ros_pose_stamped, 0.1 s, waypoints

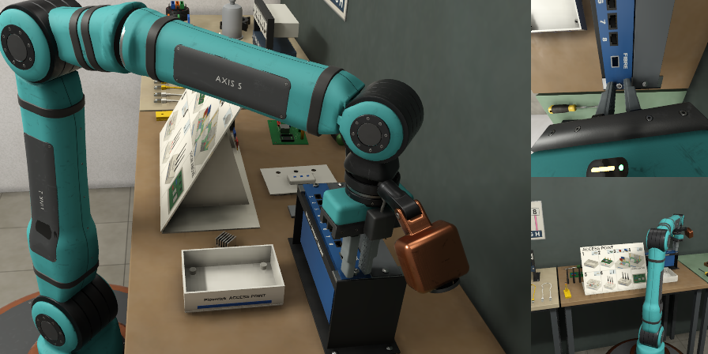R 645 38 152, 0 0 -100, 62 79 0, 17. Base. Camera 847 -574 660, -43 74 -51, 85 53 5
pose: {position: {x: 0.6452, y: 0.0380, z: 0.1518}, orientation: {x: -0.326, y: -0.945, z: 0.001, w: 0.002}}
gripper: {position: 0.0166}
base: {forward: 0.0000, left: 0.0000, turn_left: 0.000}

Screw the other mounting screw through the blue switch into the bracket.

pose: {position: {x: 0.6451, y: 0.0376, z: 0.1513}, orientation: {x: 0.175, y: -0.985, z: 0.001, w: 0.001}}
base: {forward: 0.0003, left: 0.0005, turn_left: -0.001}
